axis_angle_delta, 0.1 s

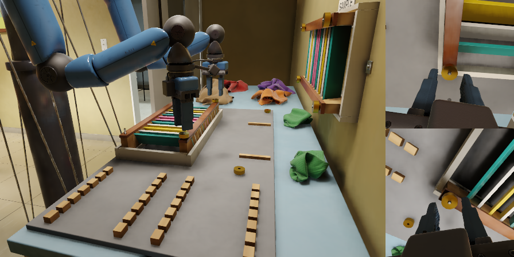R 457 -123 124, 0 0 -100, -69 72 0, 36. L 457 295 125, 0 0 -100, -99 11 0, 36. Base. Camera 667 -728 328, -28 90 -32, 96 28 -3

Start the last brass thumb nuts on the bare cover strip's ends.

right position: 0.0 0.0 0.0
left position: 0.0 0.0 0.0
base: 0.2 1.1 0.0
